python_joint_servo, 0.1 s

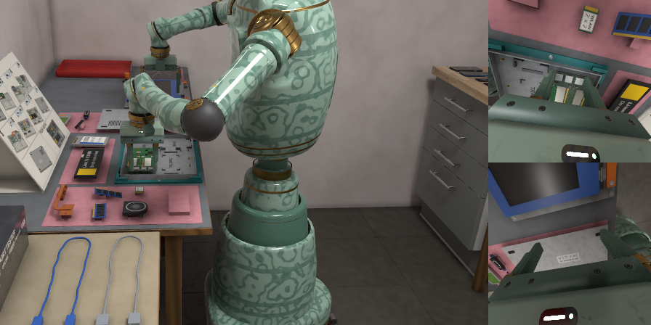R joints 38 79 -45 127 105 -102 -13, 349 -365 891, -1 -1 -100, -100 1 1, 110. L joints 60 47 -73 117 97 -110 12, 397 196 840, 0 0 -100, 100 -1 0, 51. Torso joints 318. Base. Camera 343 1557 1446, -15 -91 -40, -99 14 5
right.servo_j([0.662, 1.376, -0.794, 2.214, 1.832, -1.786, -0.230])
right.gripper.move(0.110)
left.servo_j([1.040, 0.816, -1.280, 2.048, 1.701, -1.925, 0.207])
left.gripper.move(0.051)
torso.move(0.318)
base.move(0.000, 0.000, 0.000)

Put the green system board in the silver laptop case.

left.servo_j([1.034, 0.816, -1.278, 2.046, 1.693, -1.917, 0.200])
left.gripper.move(0.045)
